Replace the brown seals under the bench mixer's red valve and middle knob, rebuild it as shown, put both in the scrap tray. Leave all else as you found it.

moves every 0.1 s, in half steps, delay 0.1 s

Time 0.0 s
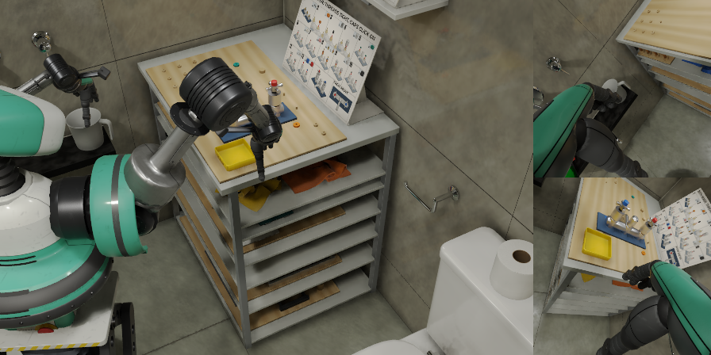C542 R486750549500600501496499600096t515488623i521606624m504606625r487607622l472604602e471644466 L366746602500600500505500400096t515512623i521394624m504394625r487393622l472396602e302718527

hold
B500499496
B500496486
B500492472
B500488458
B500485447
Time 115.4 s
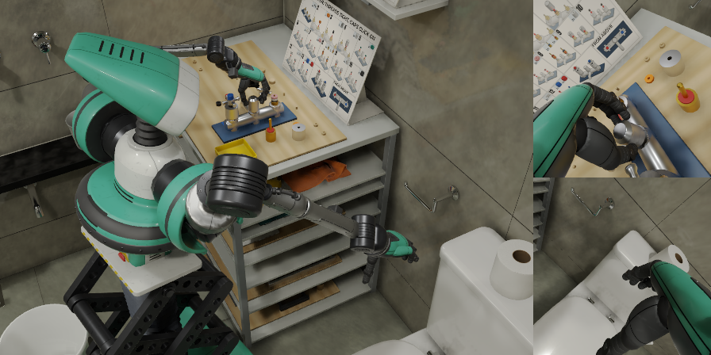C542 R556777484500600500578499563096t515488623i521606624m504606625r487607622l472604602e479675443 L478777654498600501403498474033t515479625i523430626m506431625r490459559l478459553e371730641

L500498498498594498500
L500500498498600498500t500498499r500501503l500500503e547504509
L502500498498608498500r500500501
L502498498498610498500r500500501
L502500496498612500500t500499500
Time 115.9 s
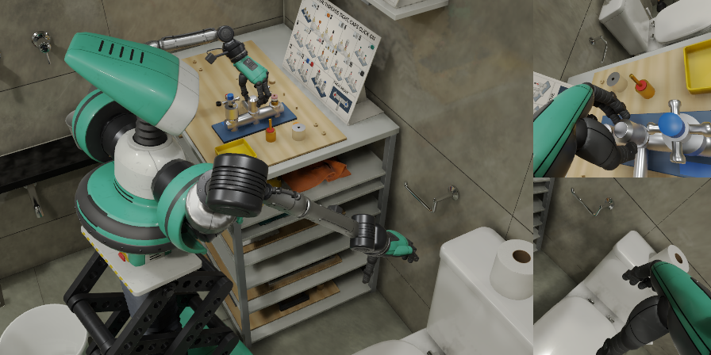C542 R556777484500600500578499563096t515488623i521606624m504606625r487607622l472604602e479675444 L477776654499600501422499563033t515477624i523430626m506430625r490460564l478461558e381731643

L502498496500612502500e618498494
L500498496500606502500
L500498498498570502500
L500498498498528502500
hold
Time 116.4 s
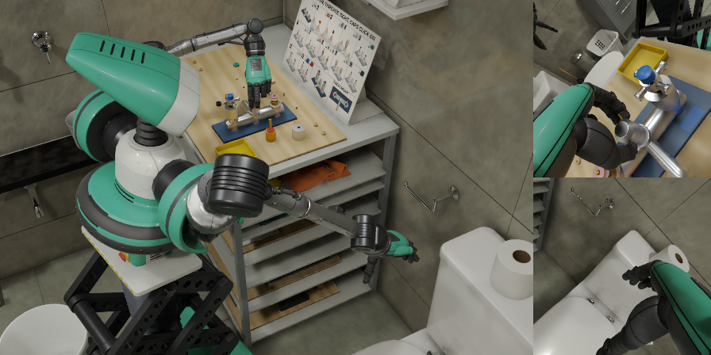C542 R557778484500600500578500563096t515488623i521606624m504606625r487607622l472604602e479675444 L478776653500600500493500600033t515478624i523430626m506430625r490460564l478461558e406732642

Lt500498500
hold
hold
Lt500499500i500506500m501504500r500500502l501500502
hold
Lt500499500i500506500m500504501
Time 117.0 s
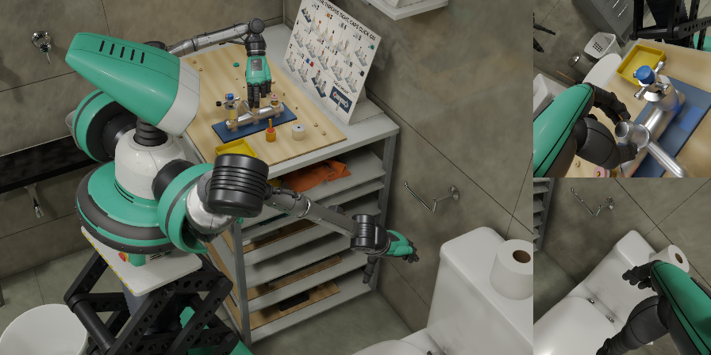C542 R556777484500600500578499563096t515488623i521606624m504606625r487607622l472604602e479675444 L477776653499600500494500600031t515478625i523433626m506432625r490460566l479461559e407732641

Li500501500m500504501
L500500500m500505500
L500500500500492500500m500506499
L500500500500454500500t500493499i500506499m500503499r500500499e448498509
L500500502502414500500t501485497i499509498m500505498r500500497l500500498
L498500502500394498500t502477494i498512496m499507496
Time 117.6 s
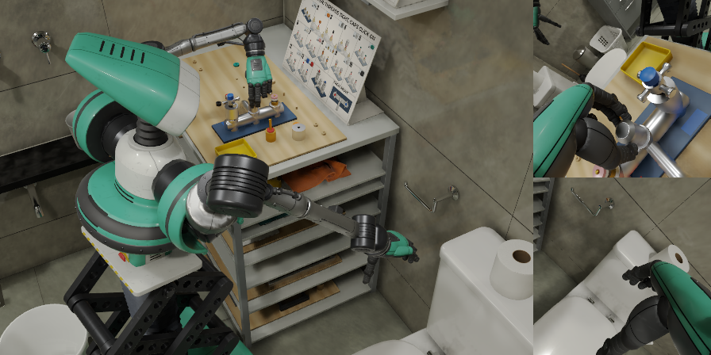C542 R557778484500600500578500563096t515488623i521606624m504606625r487607622l472604602e479675444 L478776653499600500480500598027t514478625i524435626m506438626r490459566l479461560e403732642

L498500502500388498500t504477494i498512496m499508496r500500497l501500497e388496503
L498498500500388498500t505478494r500500497
L498498500500390498500r500500497l501499497
L498498500500396498500t506479494r500500497
L498498498500402498500m500509496r500500497l500500498
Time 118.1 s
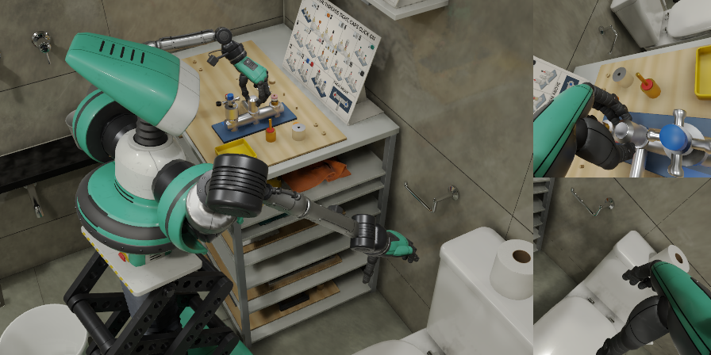C542 R556777484500600500578500563096t515488623i521606624m504606625r487607622l472604602e479675444 L478777654498600500406498534025t512476624i524436626m506437625r490460561l479461556e377731643

L498498498500406498500t507479494r500499497l500500498
L500500498500408500500e496486498
L500498498502406500500i498513496r500499498l500499498
L500498498502398500500
L500500498502392500500
